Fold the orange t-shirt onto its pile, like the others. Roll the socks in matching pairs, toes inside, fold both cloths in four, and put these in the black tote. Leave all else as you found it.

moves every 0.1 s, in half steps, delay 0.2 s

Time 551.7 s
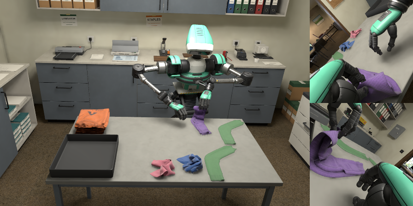C526 R556738683532593481579462452020t515529624i521565625m504565625r488565621l472568610e468676762 L594725700492598484543517589000t519457622i523439627m504444625r487450622l472448609e690684756

L504504502
L507510503498500501500
L510514505497500502500
L512516509497500502500
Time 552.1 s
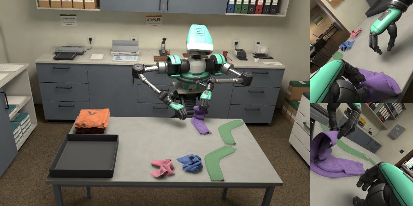C526 R556737683532593481579462452020t515529624i521565625m504565625r488565621l472568610e468676762 L595726700492598484543518589000t519457622i523439627m504444625r487450622l472448609e690684756

L515518509497500502500
L515520509
L514520508496500500500
L514520508496500500500
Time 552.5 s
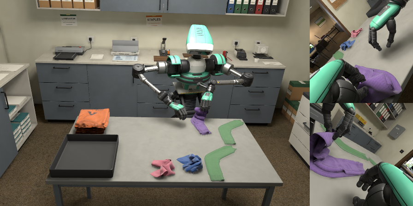C526 R556737683532593481579462452020t515529624i521565625m504565625r488565621l472568610e468676762 L597729701491598482543521588000t519456622i523439627m504444625r487450622l472448609e693686759

L516518507497500502500
L514518508497500502500
L514518508497500502500
L514518508497500502500
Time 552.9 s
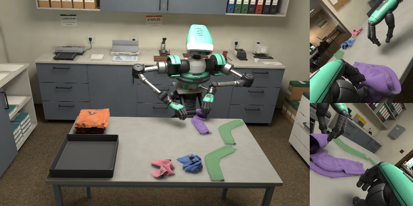C526 R556737683532593481579462452020t515529624i521565625m504565625r488565621l472568610e468676762 L600733703490597479542523587000t519456622i523439627m504444625r487450622l472448609e696689763

L511516507
L509510504498500501500
hold
hold
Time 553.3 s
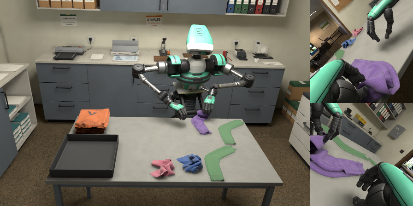C526 R556737683532593481579462452020t515529624i521565625m504565625r488565621l472568610e468676762 L603737704489597477542525587000t519456622i523439627m504444625r487450622l472448609e699691767

L500500500
hold
R502498499
R509494488503504501500
R518490472507510503500
R529488459509516504500
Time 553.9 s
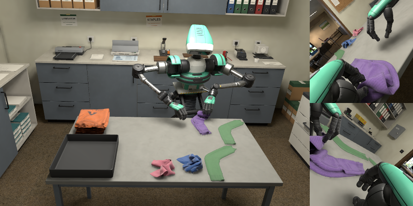C526 R556737683532593481579462451020t515529624i521565625m504565625r488565621l472568610e468676762 L603737704489597477542526587000t519456622i523439627m504444625r487450622l472448609e699692768

R536488452512520504500
R541488452512522504500
R540490454513522506500
R541492460513520506500
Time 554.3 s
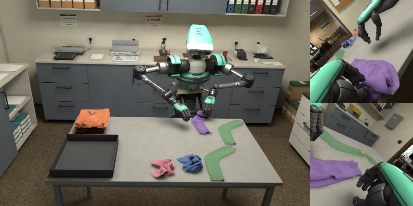C526 R563735674527595485573469439020t515529624i521565625m504565625r488565621l472568610e472675753 L603738704489597477542526587000t519456622i523439627m504444625r487450622l472448609e699692768

R545494466512522504500
R544496473512522504500
R545498477512524504500
R552502482515526502500e548490452
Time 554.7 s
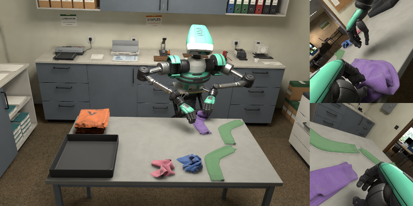C526 R571734666521597490564479426020t515529624i521565625m504565625r488565621l472568610e480673740 L603737704489597477542526587000t519456622i523439627m504444625r487450622l472448609e699692768

R559508485516526500500
R561512488516526500500
R560516491516528500500
R550520493516528500500
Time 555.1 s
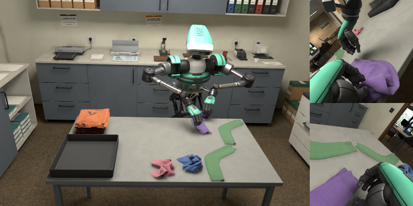C526 R583735662519598498549489414020t515529624i521565625m504565625r488565621l472568610e490672730 L603738704489597477542526587000t519456622i523439627m504444625r487450622l472448609e699692768

R537520496515526498500
R520518497511518498500
R506518499504510500500
R500516500
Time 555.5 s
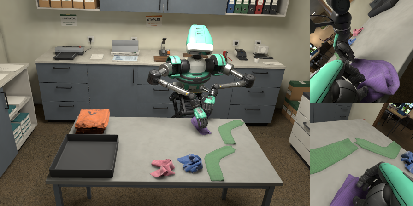C526 R593740661520598506531499405020t515529624i521565625m504565625r488565621l472568610e501674722 L603737704489597477542526587000t519456622i523439627m504444625r487450622l472448609e699692768

R500516500
R501518502
R501518502e503500498
R498514501
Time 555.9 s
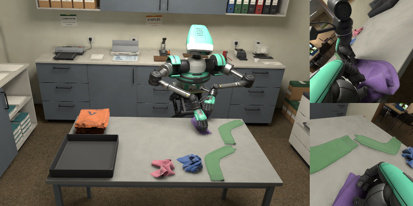C526 R593744660520598506529500404020t515529624i521565625m504565625r488565621l472568610e503676721 L603737704489597477542526587000t519456622i523439627m504444625r487450622l472448609e699692768

R499508498
R500506500
hold
hold
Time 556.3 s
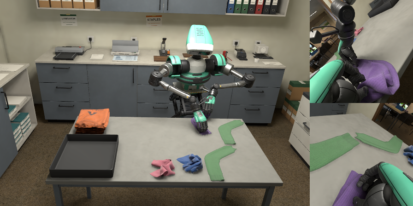C526 R593746660520598506529500404020t515529624i521565625m504565625r488565621l472568610e504676721 L603737704489597477542526587000t519456622i523439627m504444625r487450622l472448609e699692768

hold
hold
R498502501
Rm500500501
Rr500501501
R500502500
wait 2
L502502503489500505500e509506515
Rm501501500 L504504507476500510500t499483492i498518493m500506497r500498500l500498500
L505504511473500514500t497497499i498510497m500502499r500494500l500494500
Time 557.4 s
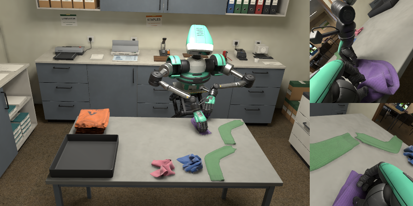C526 R593746660520598506529500404020t515529624i521565625m504564625r488565622l472568610e504676721 L603737704489597477542526587000t519456622i523439627m504444625r487450622l472448609e699692768

L505506511475500513500t496507502i498503498m500498500r500493500l500492500
Rr499501500 L505506509478500511500t496509502r500493500l501494500
L504506507480500510500t496508501m500497500l500496500
Rm499501500 L504504507480500510500t498506501i500499500r500496500l500497500
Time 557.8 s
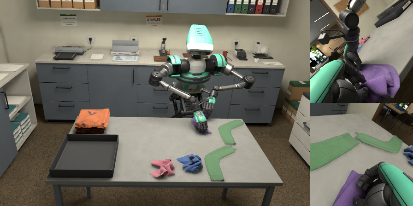C526 R593746660520598506529500404020t515529624i521565625m505565625r488565622l472568610e504676721 L604738706481590460539544581002t518459623i521441626m504443625r487445622l472443609e703698775

Rm499501501r500501500 L504504507482500509500i500497500m500498500r500497500l500497500
L502506508484500508500t501501500
L502506508485500507500t501500499i500497500m500498500r500498500l500497500
L504508507489500505500t501502499i500497500m500497500r500497500l500496500
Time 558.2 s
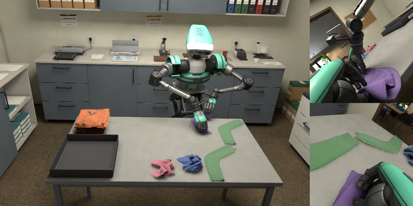C526 R593746660520598506529500404020t515529624i521565625m504565625r487565622l472568610e504676721 L605739707475582448536558573013t514468625i521441625m504440625r487440622l472438609e704704783

L504510507491500505500t500502500l500497500
L504510507493500504500t500505500i500496500m500495500r500495500l500496500
L502510508495500503500t500503500m500497500r500497500
L504508507495500503500t500505500i500495500m500495500r500495500l500495500e502504511
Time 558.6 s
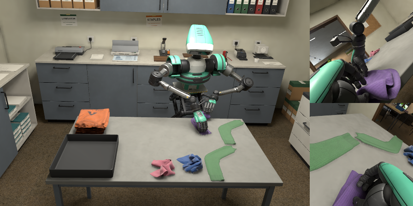C526 R593746660520598506529500404020t515529624i521565625m504565625r487565621l472568610e504676721 L605741708471575441533566567018t515470624i521437625m504437625r487436622l472434609e704709789

L504510507t500502500i500497500m500498500r500498500l500498500
L504510507496500500500t500506500i500494500m500494500r500494500l500494500
L502510508496500500500t500503500i500498500m500497500r500498500l500498500
L504508507497500502500t500507500i500494500m500494500r500494500l500494500
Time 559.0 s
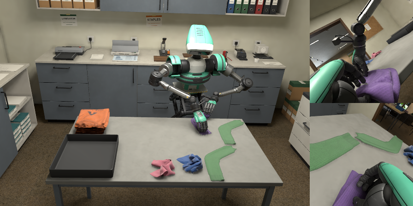C526 R593746660520598506529500404020t515529624i521565625m504565625r487565621l472568610e504676721 L606743710470573438532569565027t515474624i521432625m504432625r487432622l472430609e705710792

L504508507497500502500t500503500i500498500m500498500r500498500l500498500
Rr501500500 L505510509495498503500t500504500i500496500m500496500r500496500l500496500
L506510510493498504500
L506510513491500505500t500503500i500497500m500497500r500497500l500497500
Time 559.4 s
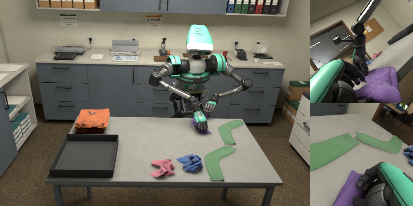C526 R593746660520598506529500404020t515529624i521565625m504565625r487565621l472568610e504676721 L607744711469571436531571563038t515480624i521427625m504427625r487426622l472424609e705711794

Rm500502500 L506512513490500504500i500498500r500497500l500498500
L507512512492500502500i500498500m500498500l500498500
Rr499500500 L507512512493500504500t500502500i500498500r500498500l500498500
L506510513493500504500
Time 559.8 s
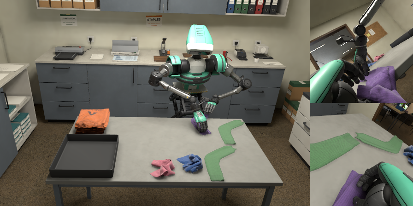C526 R593746660520598506529500404020t515529624i521565625m504565625r488565621l472568610e504676721 L608746714467566432529575559044t515482624i521424625m504424625r487423622l472422609e705713798

Rm500501501 L505510511493500504500
R500502500 L502508508
hold
Rr500501501 L500500500
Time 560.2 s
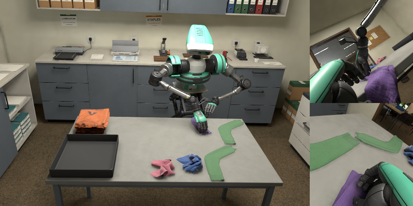C526 R593746660520598506529500404020t515529624i521565625m504565625r487565621l472568610e504676721 L609748716465561429527579555047t514484624i521422625m504423625r487422622l472420609e705714802

hold
hold
hold
Rm500501501
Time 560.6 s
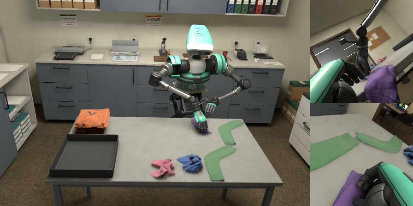C526 R593746660520598506529500404020t515529624i521565625m504565625r487565622l472568610e504676721 L609749717465561429526580555047t514484624i521422625m504423625r487422622l472420609e705714802

hold
hold
hold
Rr500501500
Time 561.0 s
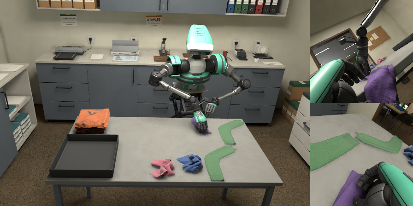C526 R593746660520598506529500404020t515529624i521565625m504565625r487565622l472568610e504676721 L609749717465561429526580555047t514484624i521422625m504423625r487422622l472420609e705714802

hold
hold
hold
hold
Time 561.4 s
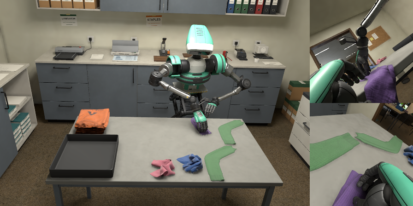C526 R593746660520598506529500404020t515529624i521565625m504565625r487565622l472568610e504676721 L609749717465561429526580555047t514484624i521422625m504423625r487422622l472420609e705714802

R500502496
R500502488m499501501
R499502479
R496502474
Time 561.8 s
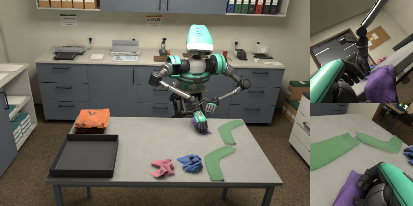C526 R593746660520598506529500404020t515529624i521565625m504564625r487565622l472568610e504676721 L609749717465561429526580555047t514484624i521422625m504423625r487422622l472420609e705714802

R495504473m500502501
R497502472m500503501
R497502472
R497502472
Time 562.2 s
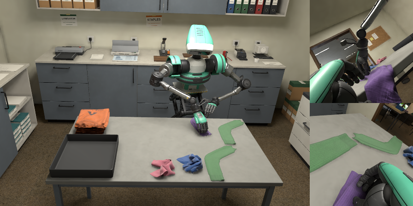C526 R592746655520598506529500404020t515529624i521565625m504564625r487565622l472568610e506676720 L609749717465561429526580555047t514484624i521422625m504423625r487422622l472420609e705714802

R497502472m500503501
R497502472
R497504472
R497504472
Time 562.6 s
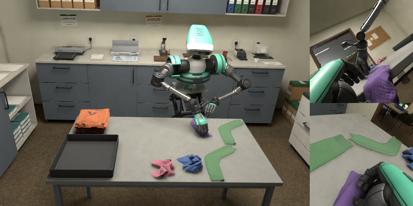C526 R592746650520598506529500404020t515529624i521565625m504564625r487565622l472568610e508677719 L609749717465561429526580555047t514484624i521422625m504423625r487422622l472420609e705714802

R498502473m500503501
R498502473
R497504472
R495504473e517500494
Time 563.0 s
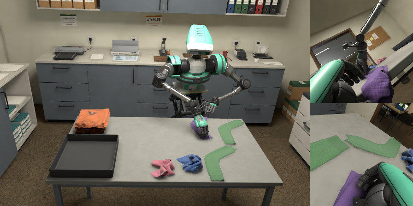C526 R591746643520598506529500404020t515529624i521565625m504565625r487565622l472568610e512678717 L609749717465561429526580555047t514484624i521422625m504423625r487422622l472420609e705714802

R496502479m500503501
R497502483
hold
hold
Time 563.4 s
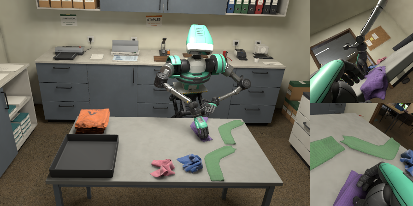C526 R591746639520598506529500404020t515529624i521565625m504565625r488565622l472568610e514678717 L609749717465561429526580555047t514484624i521422625m504423625r487422622l472420609e705714802

hold
hold
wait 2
R499498498 L497506502492498502500t501501500i500499500m500499500r500499500l500499500
R499492498 L494514506485498507500t501503500i500498500m500497500r500498500l500497500
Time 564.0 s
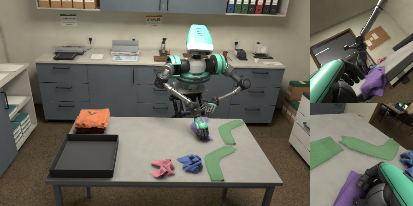C526 R591746638520598506529500404020t515529624i521565625m504565625r488565622l472568610e515678716 L609749717465561429526580555047t514484624i521422625m504423625r487422622l472420609e705714802

R498484501r500500499 L491520508479496508500i500497500r500497500
R498478501r500499500 L488520507474494511500
R497478502m500498499 L485520507472494512500t500502500i500497500m500497500r500497500l500498500
R496480505 L486518504472496512500t500502500
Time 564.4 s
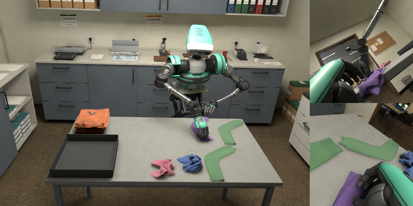C526 R590744638520598506529500404022t515529624i521565625m504567626r487566621l472568610e514677716 L608752718464550421521587545052t515487624i521420625m504420625r487419622l472417610e702718803

R493480507497494499500 L487510498476498510500t500503500i500498500r500498500l500498500
R487480510494490501500m500499500 L488506496482498509500i500498500m501498500l500498500
R475480517491486501500 L488502488485498507500t500502500r500498500
R465480526490484499500 L489500481489500505500t500502500i500498500m500498500l501499500
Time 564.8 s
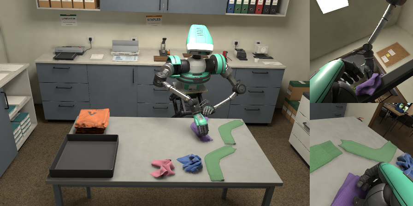C526 R589739639520598504533498405021t515529624i521565625m504565625r487565622l472568610e511675718 L605754718462529412512596527057t515489624i521417625m504417625r487417622l472414609e694726800

R454480533490482499500 L492500475489500505500i500499500
R450482538491482501500e436488537 L493500474489500505500i500499500r500499500l500499500
R451486542489482502500 L494500478489500505500t500501500m500499500
R453490543488482500500 L495500484490500504500t500499500i500501500m500501500r501500500l500501500
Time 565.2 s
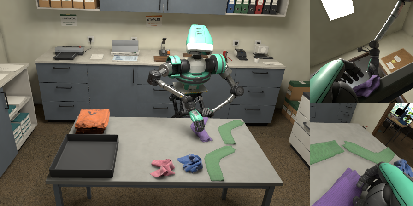C526 R580735646519598499544491411020t515529624i521565625m504565625r487565622l472568610e498674724 L603754713461520410508598518061t515491624i521415625m504415625r487415622l473413609e689729795

R459496544490482499500 L498500492495500503500i500501500m500501500l500501500
R465500543490482499500 L501496497497500502500t500497500i500502500m500502500r500502500l500502500
R470502542490482499500 L502492503t500495500i500502500m500501500
R471504544489480497500 L501490506t500498500i500502500m500502500
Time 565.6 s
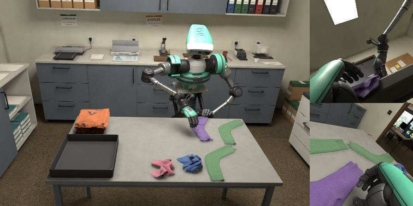C526 R571734655520598493556483419020t515529624i521565625m504565625r487565622l472568610e486674733 L602753711461514409505599513059t515490624i521416625m504416625r488415622l472414610e686730793

R472504546487480498500 L502488508t500496500i500503500r500503500l500502500
R474504546487482498500 L503488505t500490499i500506500m500504499r500507500l500506500
R481504542490482499500 L502490503502500499500t500498500i500503500m500504500r500504500l500503500
R486504539492484498500 L501490502503500498500t500494500i500504500m500503500r500506500l500506500
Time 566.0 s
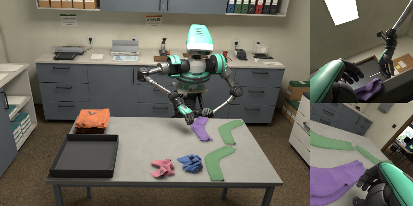C526 R566735663522597488565476428020t515529624i521565625m504565625r487565622l472568610e480675741 L602751712461514409505599513053t515486624i521419625m504418625r487418622l472416610e687729794

R490506537491486496500 L501490502505498497500t500501500i500502500r500502500l500500499
R491506536492488495500 L500492500510500496500t500498500r500504500l500504500
R493504535493488497500 L500492500511500495500t501489498i500507499m500504499r500504500l500504500
R494504532493488497500 L500490500511500495500t500497500i500504500m500505500r500504500
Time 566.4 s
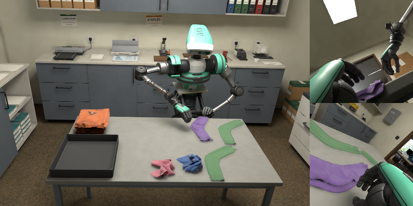C526 R563736671526595483572469438020t515529624i521565625m504565625r487565622l472568610e474676749 L603750712462518409507598516044t515481624i521424625m504421625r487424622l472421609e689728795

R497506530493488497500 L499492498511500495500i500504500l500503500
R498506527495490496500 L498492497511500495500t499502501i500502501m500504501r500502500l500503500
R497504523495492496500 L499494498510500496500t500501500i500500501m500500501r500503500l500503500
R498502515496494498500 L500496500t500492499i500504500m500502500r500504500l500504500
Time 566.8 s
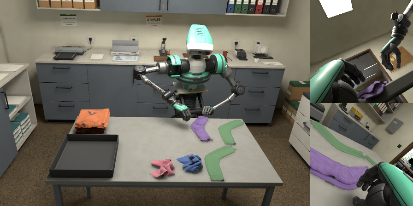C526 R562737678529594480576465446020t515529624i521565625m504565625r487565622l472568610e471676754 L602748712462527411510596525035t515477624i521429625m504426625r487428622l472426609e692727796

L500498500502500499500t500499501i500501500m500503500r500500499l500500499
Lt500497500i500504499m500503499r500503500l500503500
Lt500503501i500499500m500502500r500498500l500498500
Lt500502500
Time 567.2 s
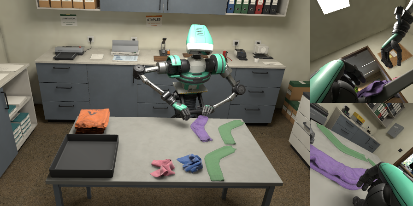C526 R562737681532593479578462449020t515529624i521565625m504565625r487565622l472568610e470676757 L602748711463531412512595528028t515474624i521432625m504430625r487432622l472430609e693726797

Lr500498500
Lt500499500i500501500r500501500l500501500
L499498498505500497500t500499500m500501500
L499498498510500496500t500497500i500503500m500503500r500503500l500503500
L500500500515500493500t500497500m500501500r500506500l500506500
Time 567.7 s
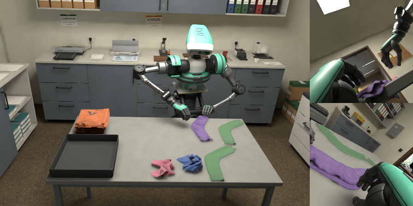C526 R562737681531593480578462449020t515529624i521565625m504565625r487565622l472568610e470676757 L602748711463531412512595528031t515476624i521431625m504430625r487430622l472428609e693726797

L500500500518500491500t501490498i500505499m500503499r500506500l500506500
L499498498521500492500t500496500i500504500m500504500r500503500l500503500
L499498498519500493500t500494498i500504499m500503499r500503500l500503500e512490497
L499500498515500493500t499502501i500500501m500501500r500501500l500501500
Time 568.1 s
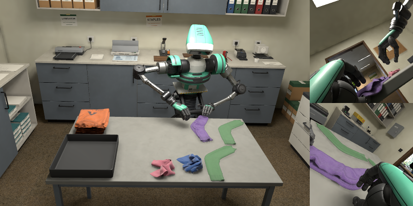C526 R562737681531593480578462449020t515529624i521565625m504565625r487565622l472568610e470676757 L602748711465541416516591538023t515471624i521434625m504432625r487436622l472434609e695725798

R500500500 L499498498511500495500t500499500i500501500m500501500r500503500l500503500
Lt501490497i500506498m500503499r500503500l500503500
Lt500501500i500501499m500500501r500499500l501500500
Lt500495499i500504500m500501500r500502500l501502500
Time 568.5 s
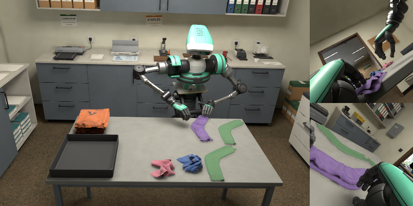C526 R562737681531593480578462449020t515529624i521565625m504565625r487565622l472568610e470677757 L602748711467552421520585548018t515469624i521437625m504435625r487438622l472436609e697723798

Lt499506502i500497501r500498500l500497500
Lt500498500i500499500r500503500l500502500
Lt499502501i500499500m500502500r500499500l500499500
Lt500499500i500501500m500500501r500503500l500504500
Lt501494498i500504499m500501499
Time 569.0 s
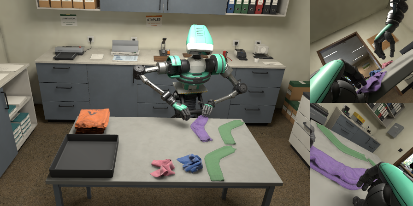C526 R562737681531593480578462449020t515529624i521565625m504565625r487565622l472568610e470677757 L602748711467553422520585549012t515465623i521439625m504438625r487440622l473438609e697723798

Lt500501500i500499500m500501500r500501500l500501500
Lt500495499i500501500m500502499r500502500l500501500
Lt499504502i500499501m500501501r500499500l500499500
Lt500500501i500499500r500501500l500501500
Lt501490496i500506498m500504499r500502500l500502500
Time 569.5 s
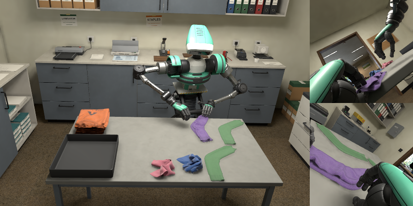C526 R562737681531593480578462449020t515529624i521565625m504565625r487565622l472568610e470677757 L602748711467553422520585549009t515463623i521440624m504439625r487442622l472440609e697723798

Lt500499500i500499500m500501500r500501500l500501500
Lt501493498i500503500m500502499r500502500l500502500
Lt501487495i499507498m500503498l500501500
Lt500505502i500499501m500500501r500498500l500498500
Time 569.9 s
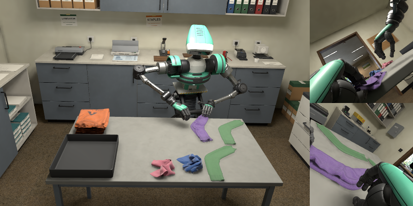C526 R562737681531593480578462449020t515529624i521565625m504565625r487565622l472568610e470677757 L602748711467553422520585549003t516459622i521442624m504441625r487443622l472442609e697723798

Lt500503501i500499500m500499500r500501500l501500500
Lt501494498i500504499m500502500l500502500
Lt500502500i500501500m500500501r500501500l500501500
Lt500495499i500503500m500502500r500502500l500502500
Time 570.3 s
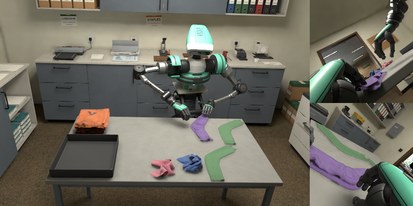C526 R562737681531593480578462449020t515529624i521565625m504565625r487565622l472568610e470677757 L602748711467553422520585549005t515461623i521441625m504441625r487444622l473441609e697723798

Lt501487496i500507498m500503499
Lt502483494i500509497m500505498
Lt499505501i500499500m500503500
Lm500504500r500505500l500505500
